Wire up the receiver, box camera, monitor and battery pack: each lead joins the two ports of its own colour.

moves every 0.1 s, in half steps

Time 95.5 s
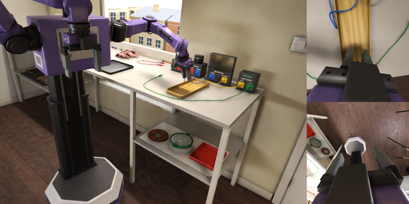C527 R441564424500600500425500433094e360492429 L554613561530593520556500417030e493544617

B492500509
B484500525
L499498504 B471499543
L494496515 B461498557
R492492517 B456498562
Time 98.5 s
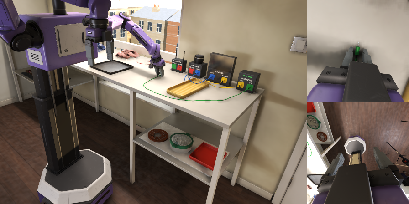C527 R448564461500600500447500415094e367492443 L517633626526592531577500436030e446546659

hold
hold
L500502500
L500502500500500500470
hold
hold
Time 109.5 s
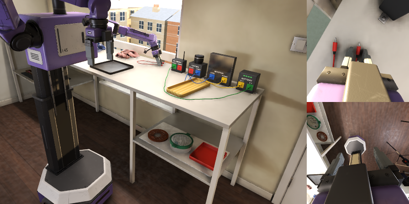C527 R448564461500600500447500415094e367492443 L519633691536593491475500403030e425558664

L500502500498500500470
hold
hold
hold
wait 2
L500492502500496500500
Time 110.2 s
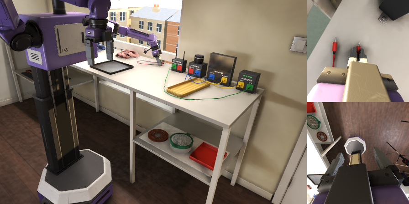C527 R448564461500600500447500415094e368492443 L519633691536593490475500403010e425558664

L500480500500494500500
L500460498500488500500
L497442490500484500500
L490436473500478500500e462470505
L483438450502476500500e452468505
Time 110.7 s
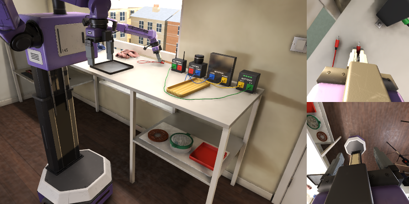C527 R448564461500600500447500415094e368492443 L518624689537593494486500401010e422554664

L472454421500474500500e442466502
L465468398500474500500e439460501
L458482381500474500500e443454496
L457486371500474500500e453454495
L461490368498472500500e467460495
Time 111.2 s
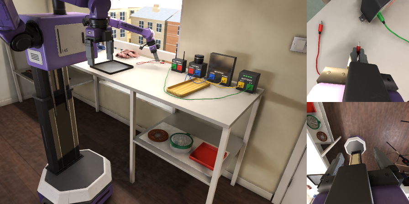C527 R448564461500600500447500415094e367492443 L510618667538593503505501400010e410546664

L469492371498470500500
L493494380498462500500
L518496390498454500500
L553498403498444500500
L581502419500438500500
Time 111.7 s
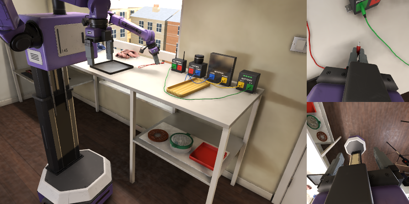C527 R448564461500600500447500415094e367492443 L513617644535593513536500407010e416540664

L604506440500434500500
L616510461500436500500
L621514484500442498500
L617518501500448498500
L601524516500460498500
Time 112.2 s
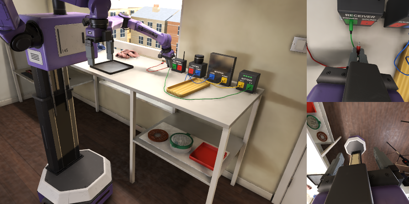C527 R448564461500600500447500415094e367492443 L536620638525593526571501429010e447545659

L580530523500472498500
L556528526502484498500
L534524525
L519516521
L510508515
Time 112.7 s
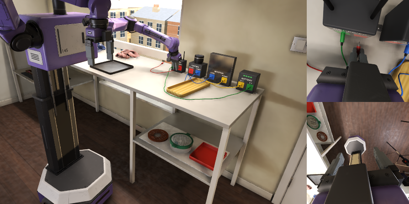C527 R448564461500600500447500415094e367492443 L546625642523593529577501437010e458549653

hold
hold
hold
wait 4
L503500506
L507500509
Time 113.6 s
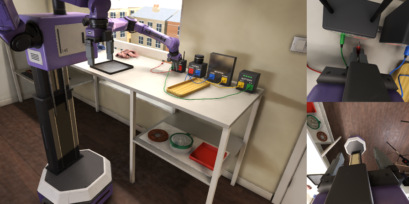C527 R448564461500600500447500415094e367492443 L547625643524593529577500437010e458549653

L510500515
L512498516
L512498514
L510498511500500498500
hold
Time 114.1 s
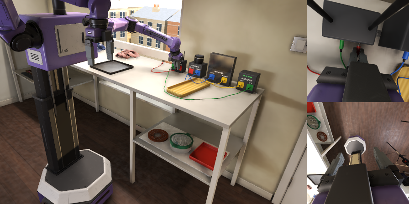C527 R448564461500600500447500415094e367492443 L549625646524593529577500436010e459550652

L503500506
hold
hold
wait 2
L505500505
L508500511
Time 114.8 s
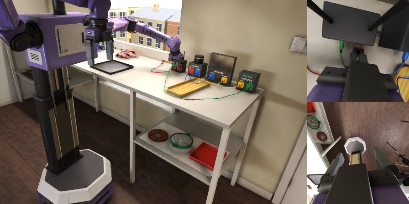C527 R448564461500600500447500415094e367492443 L549625646524593529577500436010e459550652

L512500516
L515500520502498498500
L517500522504498497500
L517502522
L513502520
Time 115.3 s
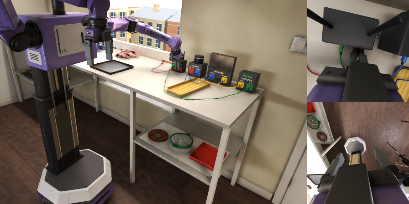C527 R447564460500600500447500415094e367492443 L551625648523593529578500437010e460550651

hold
R507500505
hold
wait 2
L515504522505500495500
hold
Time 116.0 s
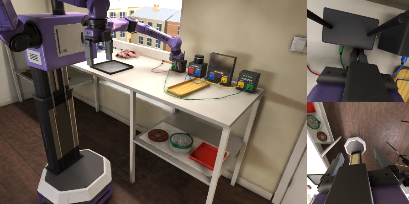C527 R447564460500600500447500415094e367492443 L551625648523593529577500437010e460550651

L516504524
hold
L518504524507498493500
L518504524511498490500
hold
L516504524507500493500
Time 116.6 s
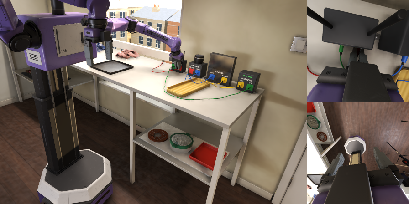C527 R447564460500600500447501415094e368492443 L551625648525592531577501437010e460550651

L516504524500500498500
L517502522494500503500
hold
hold
L517502522505500493500
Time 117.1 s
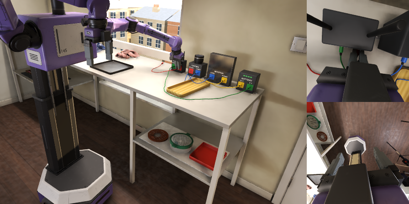C527 R447564460500600500447500415094e368492443 L551625648521594527577501437010e461550650

L517504522509500491500
hold
hold
hold
hold
L511504517
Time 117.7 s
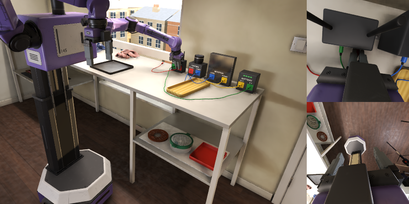C527 R447564460500600500447501415094e368492443 L551625648523593529577500436010e461550651

L505502509503498495500
L501502504502498498500
L498502498
R500500502 L495502497500500500500
hold
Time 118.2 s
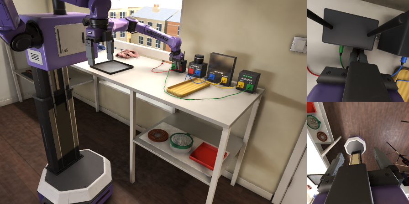C527 R448564461500600500448500415094e368492443 L551625648524592529578500437010e459550652

hold
L496502499
hold
hold
L500498500500500500500
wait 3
L500498498500500500520
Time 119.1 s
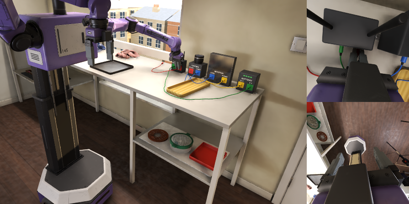C527 R448564461500600500447500415094e367492443 L551625648524592529577500437010e459550652

hold
hold
hold
L498498500
L494490499500498500500
L485480494500494500500
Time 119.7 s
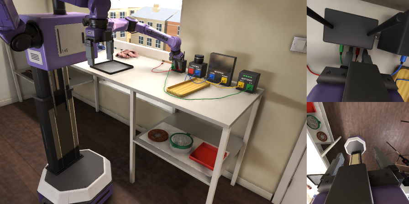C527 R448564461500600500447500415094e367492443 L550624648524592529578500437030e459550652

L471464484498492500500
R500500500 L452456475498490502500
L426456466500488502500
L401464462500486502500
L383476460500486500500
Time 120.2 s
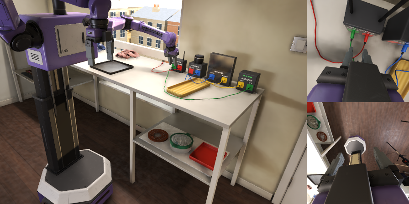C527 R448564461500600500447500415094e368492443 L537616642521593531582500443030e452547656

R498498500 L372484470500486500500
L370490493500484502500
L376496522498482502500
L393500556498480502500
R500500500 L421502584498480502500
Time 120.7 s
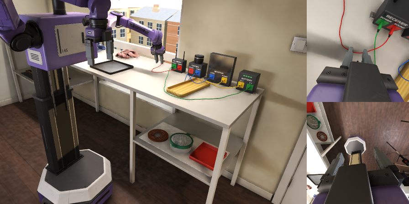C527 R448564461500600500447500415094e367492443 L513614644518593533589499454030e432543663

L461504605500484502500
L495506620500486502500
L527508627500490502500
L544506633500492502500
L554506634500494500500
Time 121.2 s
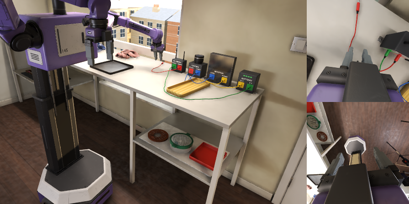C527 R448564461500600500447500415094e367492443 L514615670514593534592500462030e426543664

L556506633500494500500
L552508632500494500500
L546508625502494500500
L533512612
L520516594502496498500
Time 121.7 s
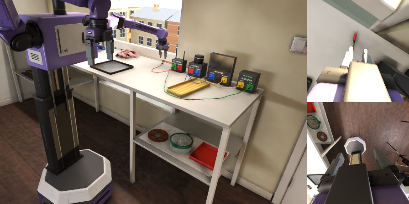C527 R448564461500600500447500415094e367492443 L524618696512593534594501465030e436546662

L502520572
L495518549
L492516529
L494510515
hold
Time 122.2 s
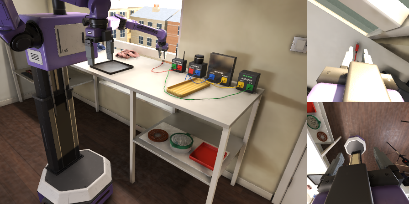C527 R448564461500600500447500415094e367492443 L523621704512593534594500466030e439548662

hold
L500500500
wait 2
L500508500
L500516500
L500530502502502500500
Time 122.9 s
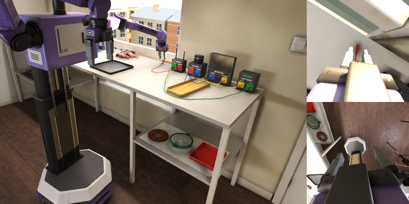C527 R448564461500600500447500415094e367492443 L523623704512593535594500466030e439548661

L500542502
L501548504
L500546502
L500536502
L500526500
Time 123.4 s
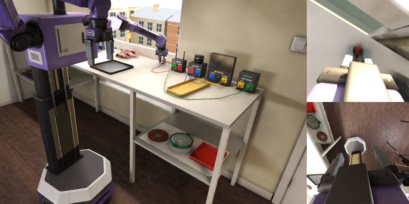C527 R448564461500600500447500415094e367492443 L523632705513593535594500466030e442549660

L500516500
L498510500
L500504500
hold
hold
L500502500500500500470
